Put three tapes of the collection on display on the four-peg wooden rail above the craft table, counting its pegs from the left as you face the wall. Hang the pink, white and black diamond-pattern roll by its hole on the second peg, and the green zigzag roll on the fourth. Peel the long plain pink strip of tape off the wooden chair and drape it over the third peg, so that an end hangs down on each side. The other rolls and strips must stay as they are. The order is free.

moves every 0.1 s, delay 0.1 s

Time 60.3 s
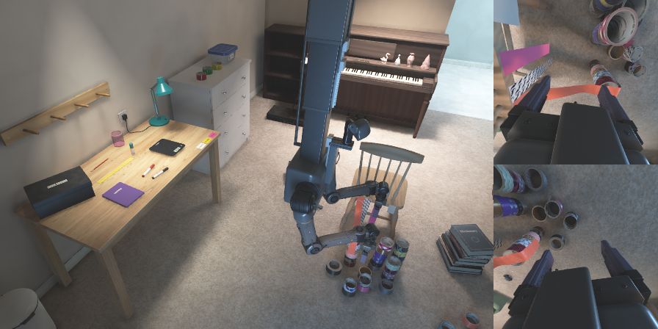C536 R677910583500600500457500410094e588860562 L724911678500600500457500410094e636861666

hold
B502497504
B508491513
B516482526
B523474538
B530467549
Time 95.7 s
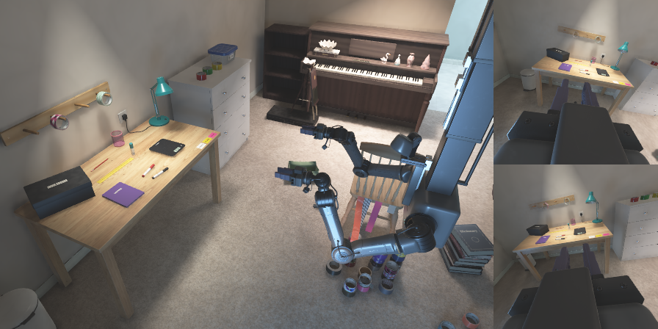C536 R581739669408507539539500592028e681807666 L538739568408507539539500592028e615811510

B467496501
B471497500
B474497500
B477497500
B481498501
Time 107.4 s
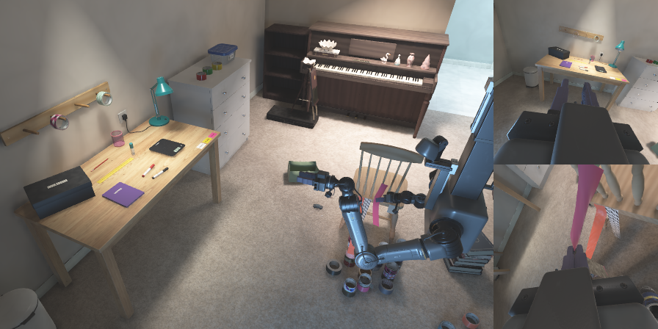C536 R718880677445562556584544533004e824834599 L559739561408507539539500592028e635811503

R463463511501501514500e485517517
R460465512502504514500e475525512
R460466512502505513500e466529506
R461466511501506512500e460531504
R463466510500506510500e457529505
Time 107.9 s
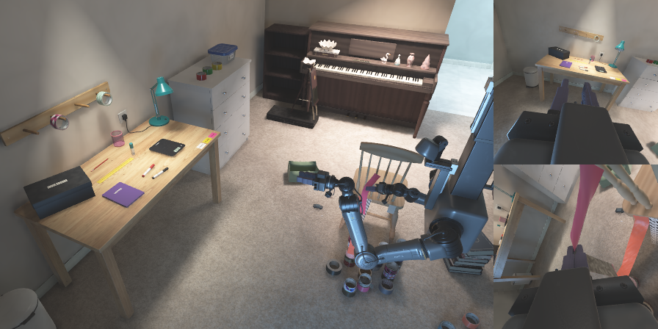C536 R695858684434544561571564530004e810847607 L559739561408507539539500592028e635811503

R465463509500505509500e454527506
R467460508500504508500e451524508
R469459507500504507500e449520511
R470457507499503507500e446516514
R472456507498502506500e446511519
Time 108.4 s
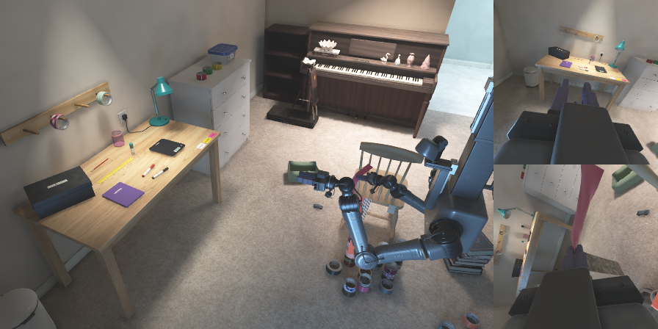C536 R678838687434535566563573524004e788858611 L559739561408507539539500592028e635811503

R474454507498501505500
R476453507498501505500
R477452507497500505500
R479452508497499505500
R480451508496498505500
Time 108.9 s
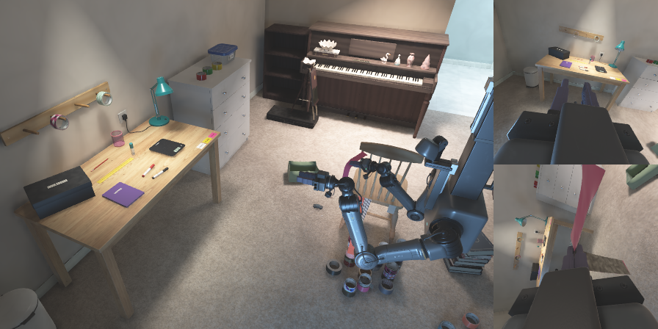C536 R664812691431532565556581520004e759860627 L558739561408507539539500592028e635811503

R482451508496497505500
R482451508496496505500
R483451509496496505500
R485449510496495505500
R487449512496495505500
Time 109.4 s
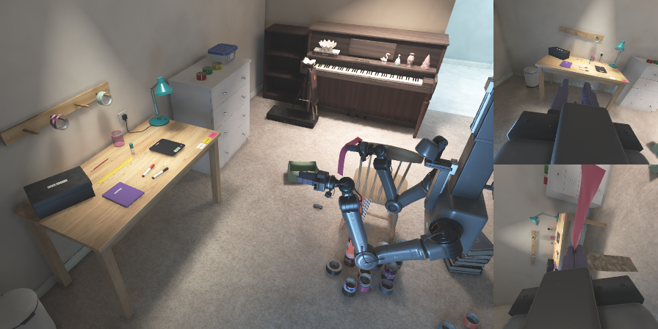C536 R655785696424530558547587516004e726850634 L558739560408507539539500592028e635811503

R486449512496494505500
R488450513496494506500
R488449513496493506500
R489449514496493506500
R491449515495492506500
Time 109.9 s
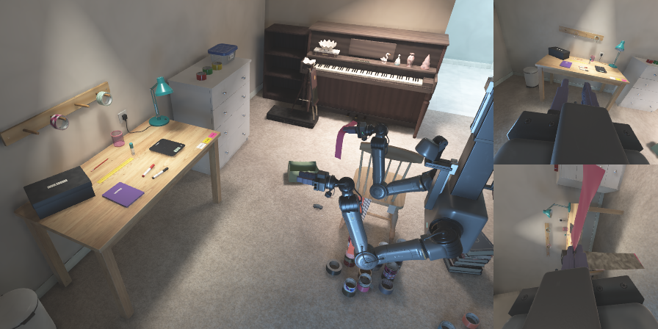C536 R647757703415526545536592515004e698825637 L558739561408507539539500592028e635811503

R492449516495491506500
R492449516496491506500
R493450517496491507500
R494452517495491507500
R495461514496493505500
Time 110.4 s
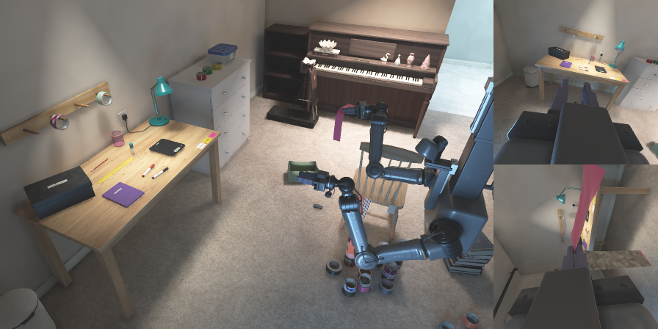C536 R643729712405518527522597511004e685791641 L558739561408507539539500592028e635811503

R498472511498495504500
R499486506
R500496501
R500500500499500500500
R500500500
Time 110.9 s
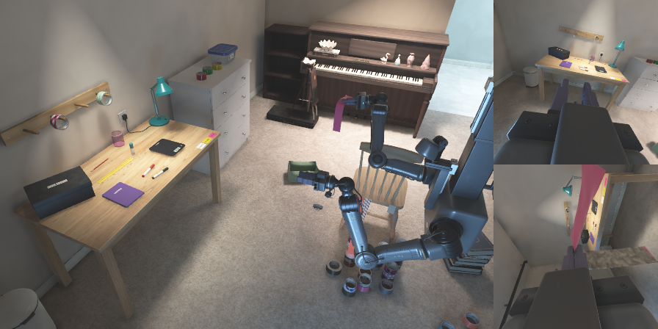C536 R642719716403515520517598509004e685775643 L558739561408507539539500592028e635811503

hold
hold
hold
hold
hold
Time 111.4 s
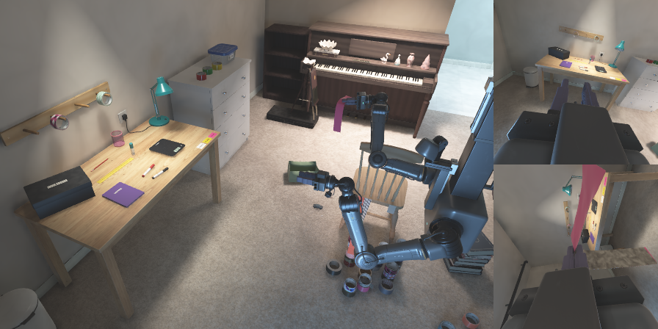C536 R642719716403515520517598508004e685774643 L558739561408507539539500592028e635811503

hold
B502500500
B506501501
B509502501
B513502501
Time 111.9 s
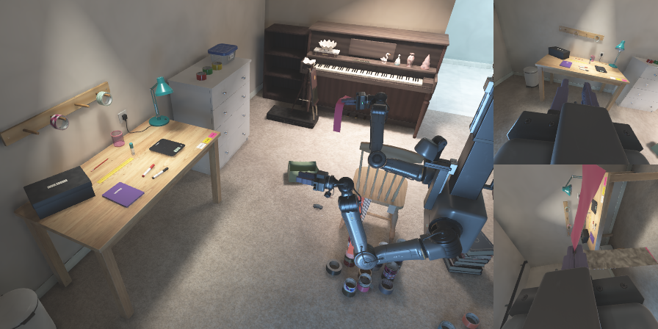C536 R640719716403515519517598508004e684774644 L557739561408507538539500592028e634811504

B517502502
B520503502
B523504503
B527505503
B531505503
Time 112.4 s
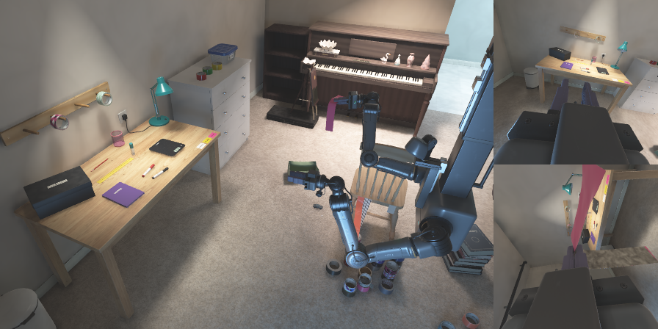C536 R628719718403515519517598509004e673774646 L547739562408507538538500593028e625811505

B534505504
B537506504
B541506504
B544507505
B546508506
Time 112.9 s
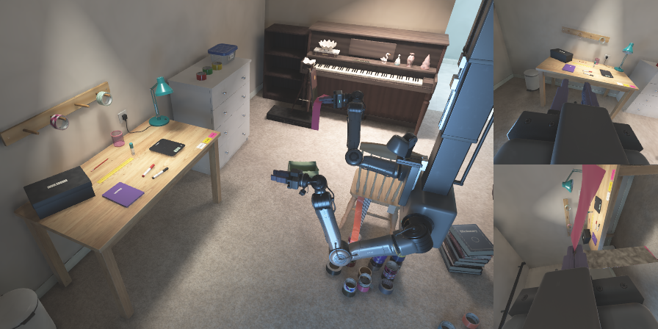C536 R605719721403515517517598509004e653774649 L526739564407507536536500593028e607811508

B549508506
B552508506
B554509506
B557509506
B560509506
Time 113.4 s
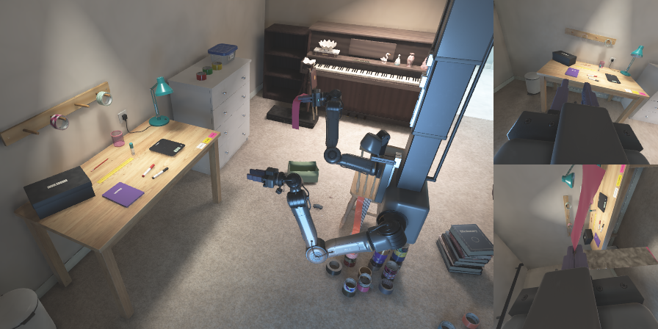C536 R573719725402515515516598509004e623774654 L498739566406507534534500594028e580811512

B562510507
B563511507
B565511507
B567511508
B568511508
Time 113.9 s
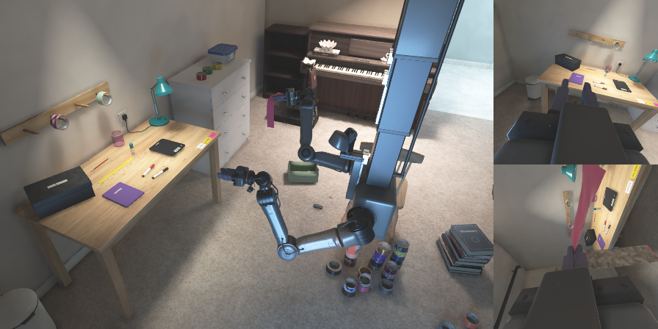C536 R534719728402515512516598510004e586774659 L463739567405507532532500595028e547811516

B570511508
B571511508
B572511508
B572512508
B573512508
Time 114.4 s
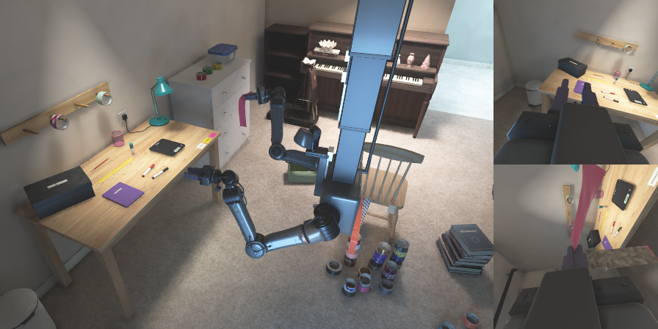C536 R489719731402515509516598510004e544774663 L423739568404507529529500596028e510811519

B574512508
B574512508
B574512508
B573512508
B573512508
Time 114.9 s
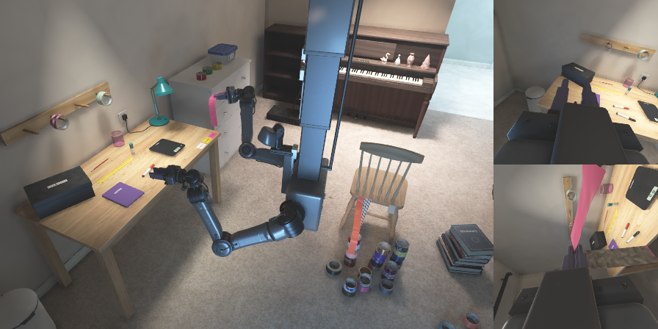C536 R443719733401515506515598511004e501774667 L382739568404507526526500597028e470811521

B573512508
B572512508
B571512508
B570511508
B568511508
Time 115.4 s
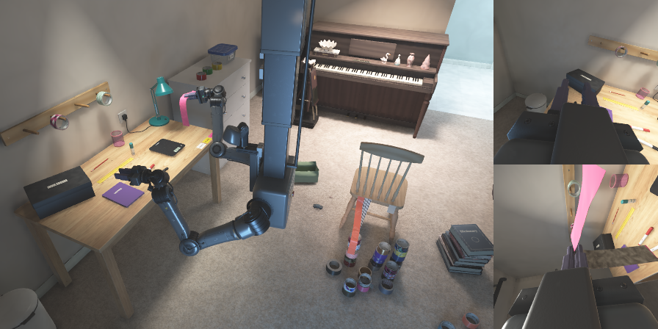C536 R398719733401515503515598511004e457774668 L342739566403507523523500597028e432811522

B567511508
B566511507
B564510507
B562510507
B559510507
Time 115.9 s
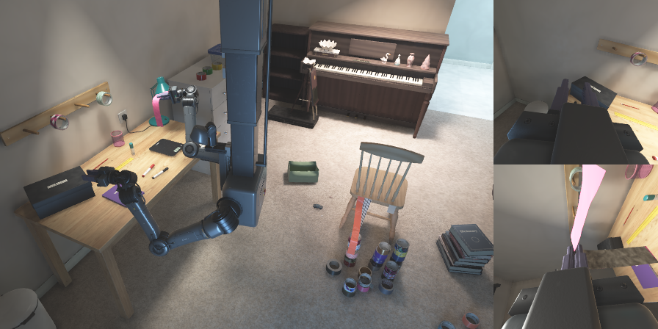C536 R357719731401515500515598512004e417774669 L306739563402507520520500598028e396811522

B557509506
B555509506
B552508506
B550508505
B547508505
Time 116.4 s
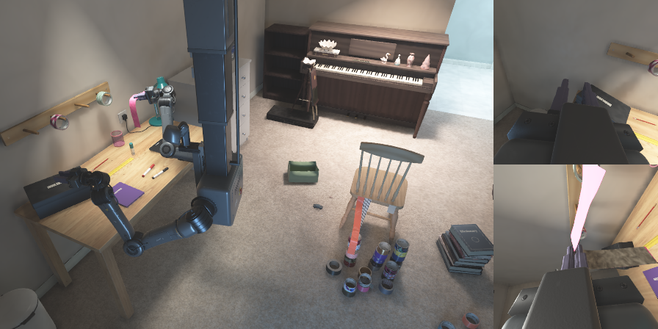C536 R322719730401515498514598512004e384774668 L275739560402507518518500598028e366811521

B544507505
B541506505
B537506504
B534506504
B531505504
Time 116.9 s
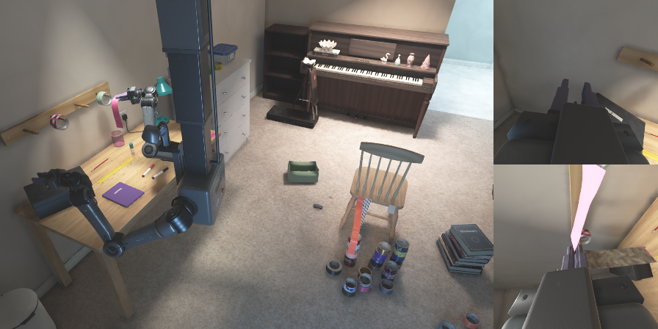C536 R297718728401515496514598512004e358774668 L253739557401507516516500599028e343811520

B528504503
B524504502
B520503502
B517502502
B514502502
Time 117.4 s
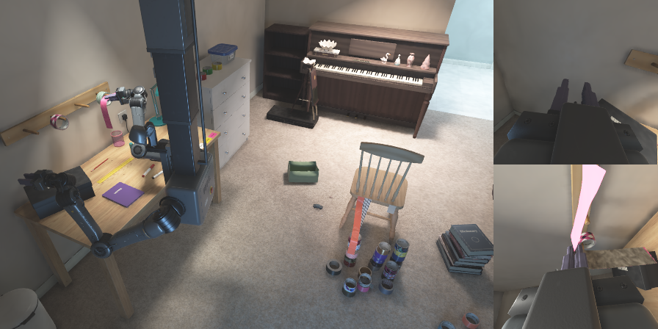C536 R281719726401515495514598512004e342774667 L239739555401507515515500599028e329811519

B510502501
B506501500
hold
hold
hold
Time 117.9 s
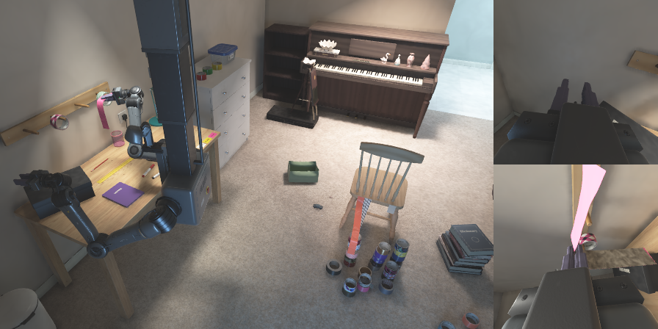C536 R277719726401515495514598512004e337774667 L236739555401507515515500599028e324811519

hold
hold
hold
hold
hold
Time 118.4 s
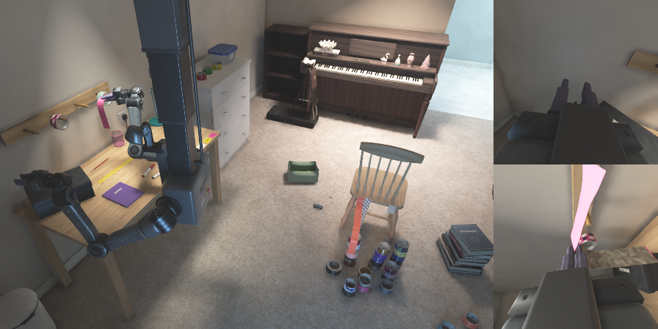C536 R277719726401515495514598512004e337774667 L236739555401507515515500599028e324811519

hold
hold
hold
hold
hold
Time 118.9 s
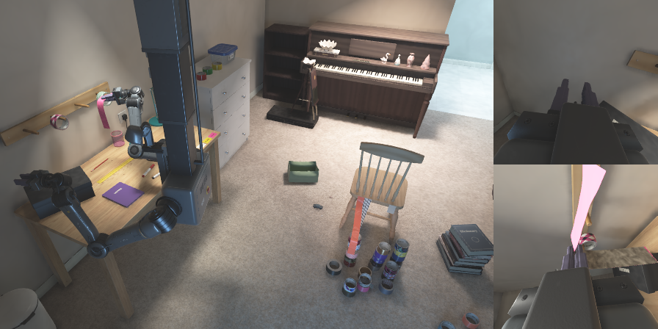C536 R277719726401515495514598512004e337774667 L236739555401507515515500599028e324811519

hold
hold
R487501500
R473502500499499500500
R460502500499498501500
R453502503499499501500
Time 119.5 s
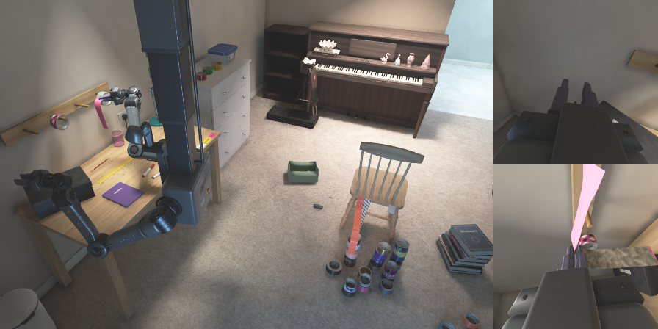C536 R272719726401515494514598512004e337772666 L236739555401507515515500599028e324811519

R451503511498500501500
R454504519496500502500
R459504526495501503500
R466504529494501503500
R480506529491501505500
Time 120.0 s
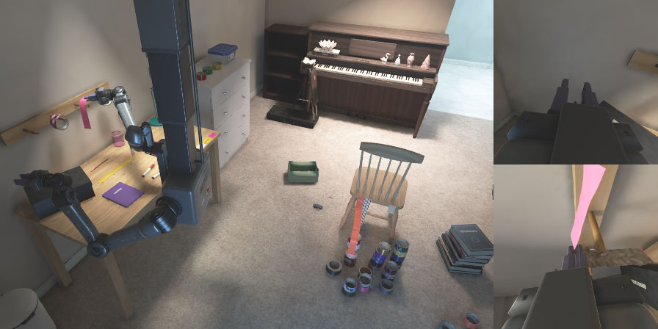C536 R246721733401512491511599507004e340759671 L236739555401507515515500599028e324811518

R493509527488502506500
R500512521486502507500
R503513513485502508500
R504513508484502508500
R502513505484501507500
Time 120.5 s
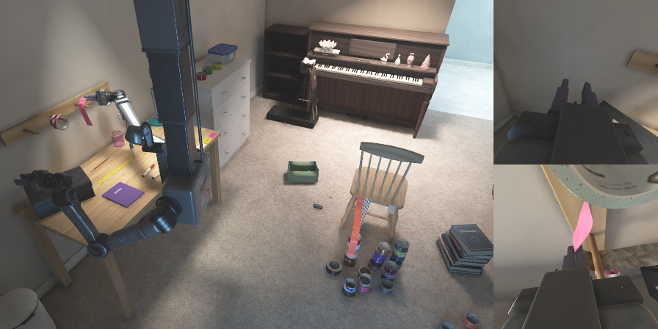C536 R242726745400498492500599484004e343756678 L236739555401507515515500599028e324811519

R502512504484501507500
R502511502484502507500
R501511501484502508500
R500511500484502508500
R500511499484502507500
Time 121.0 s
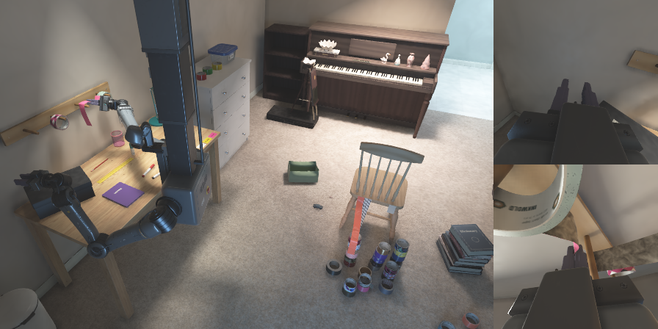C536 R243733746402482498485588455004e341756670 L236739555401507514515500599028e324811519

R500510499484501507500
R500509499487501506500
R500507500490501504522
R500504500494501502500
R500502501
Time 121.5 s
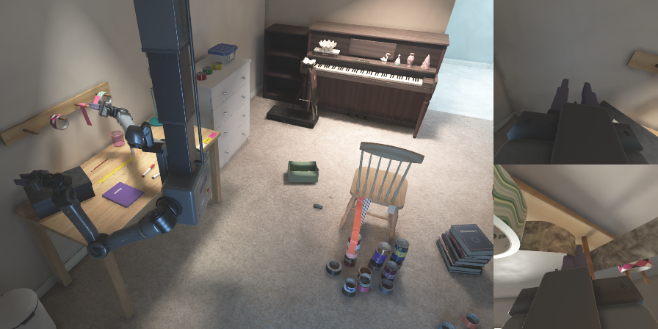C536 R243738745405471506475571434004e341752664 L236739555401507514515500599028e324811519

hold
hold
hold
hold
hold
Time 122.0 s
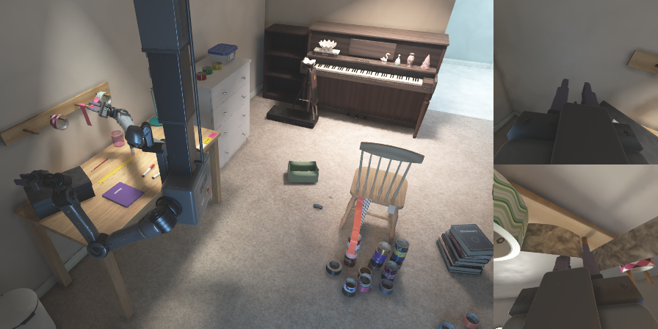C536 R243738746405470507474569433026e341751664 L236739555401507515515500599028e324811519

hold
hold
hold
hold
hold
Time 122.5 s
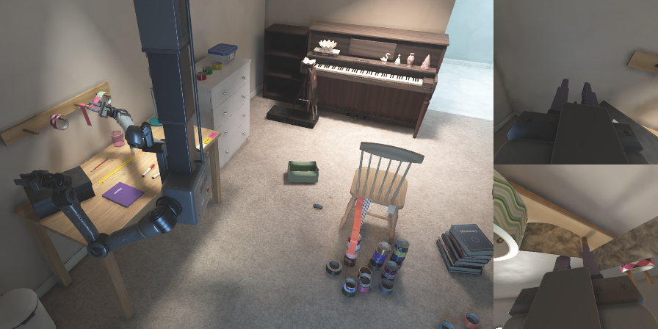C536 R243738746405470507474569433026e341751664 L236739555401507515515500599028e324811519

hold
hold
hold
hold
hold
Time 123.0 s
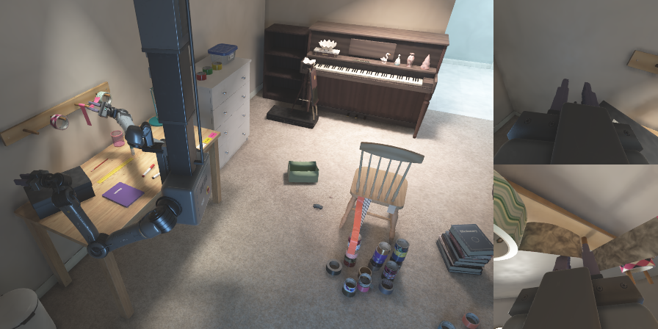C536 R243738746405470507474569433026e341751664 L236739555401507515515500599028e324811519

hold
hold
hold
R502504504503503496500
R504507507505505492500
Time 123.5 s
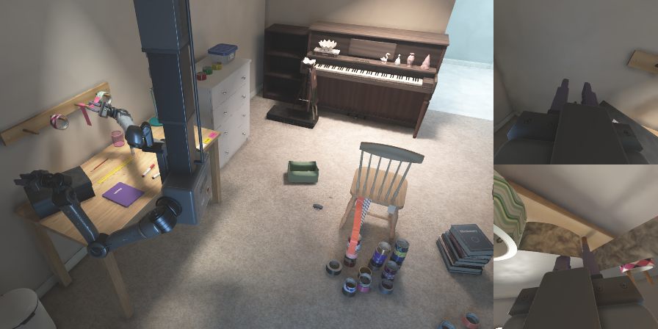C536 R243738746405470507474569433026e341751664 L236739555401507515515500599028e324811519

R505512510506507489500
R506513511508508488500
R506511510508508489500
R504508508506507491490
R502505504503503495490
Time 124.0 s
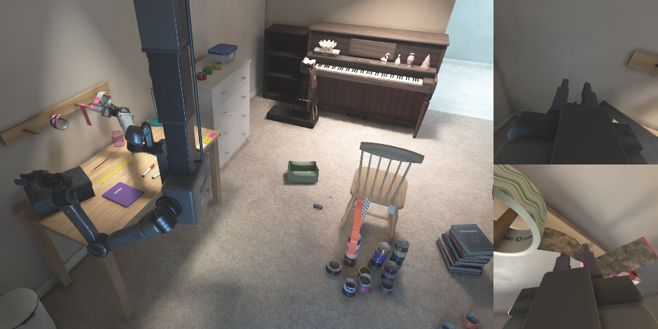C536 R245743751402487516480581445026e339757661 L236739555401507515515500599028e324811519

R501502501501501498474
R500501500
hold
hold
hold
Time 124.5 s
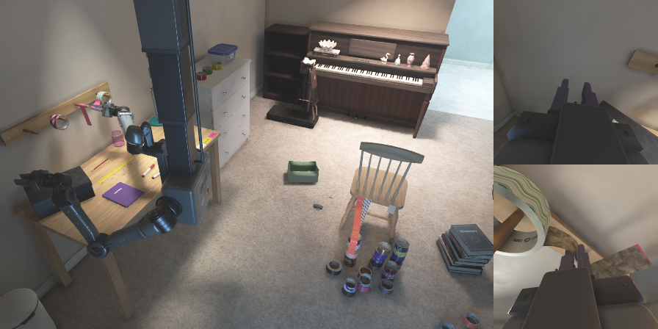C536 R246745752402491519482584448002e338759660 L236739555401507515515500599028e324811519

hold
hold
R499502498496500503500
R498505495491501505500
R498507494487501506500
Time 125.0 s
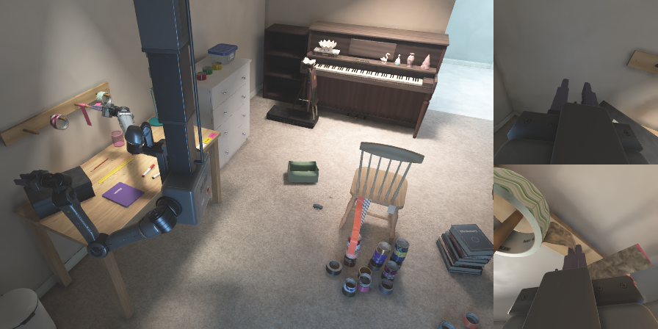C536 R245745751402490519481582446002e338758660 L236739555401507515515500599028e324811519

R498508493486501506500
R497508492485501507500
R496507492485501507500
R497506492487501506500
R497504493489501505500
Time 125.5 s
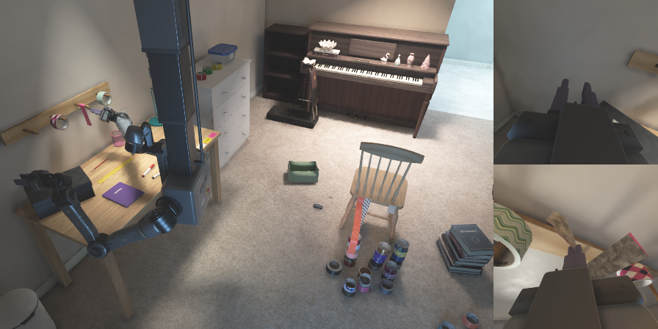C536 R244749747404484525471562427002e339753654 L236739555401507514515500599028e324811519

R498503496493501503500
hold
R500500500
hold
hold
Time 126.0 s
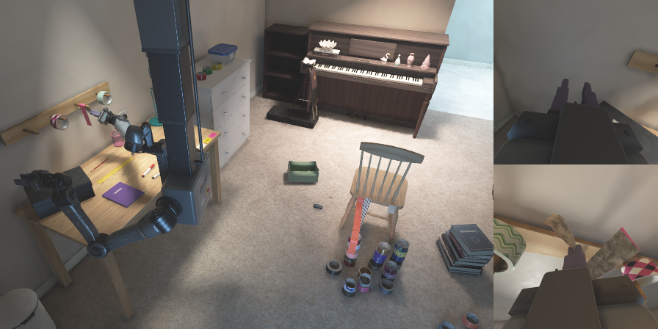C536 R243750745406482528467553422002e340751652 L236739555401507515515500599028e324811519

hold
hold
hold
hold
hold
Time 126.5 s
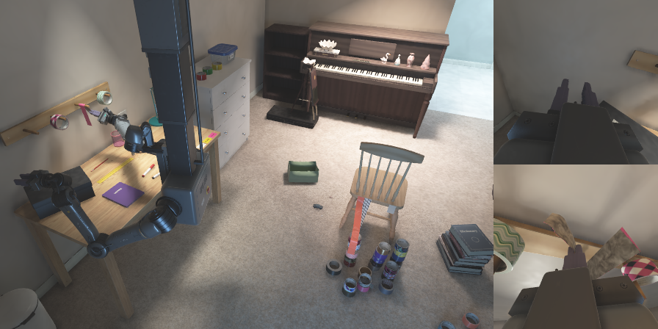C536 R243750745406482528467553422002e340751652 L236739555401507515515500599028e324811519

hold
hold
hold
hold
R500500500500500500525
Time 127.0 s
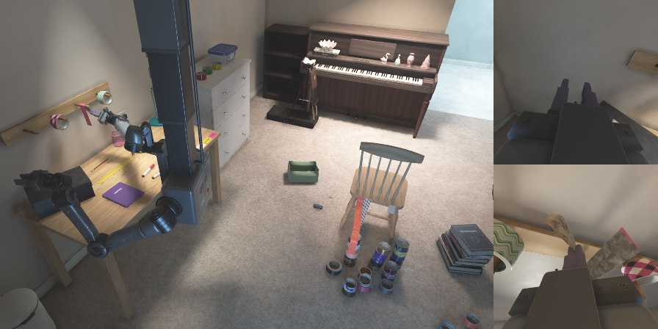C536 R243750745406482528467553422002e340751652 L236739555401507515515500599028e324811519

hold
hold
hold
hold
hold
